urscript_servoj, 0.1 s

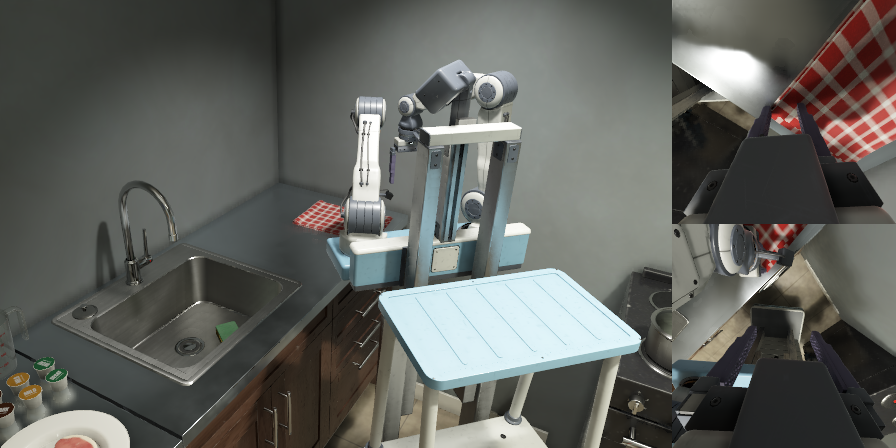R joints -29 -3 119 0 63 29, 540 -43 1192, 0 0 -100, 0 -100 0, 80. L joints -20 42 116 11 19 103, 654 32 928, 4 -8 -100, 100 6 3, 38. Torso joints 804. Camera -1027 664 1886, 85 -26 -45, -28 -96 3
servoj([-0.5017, -0.0489, 2.0847, 0.0000, 1.1056, 0.5008]) # right
rq_move(0) # right
servoj([-0.3504, 0.7264, 2.0235, 0.1919, 0.3365, 1.8046]) # left
rq_move(135) # left
set_torso([0.804])

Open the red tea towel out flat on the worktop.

servoj([-0.3516, 0.7322, 2.0203, 0.1937, 0.3334, 1.8041]) # left
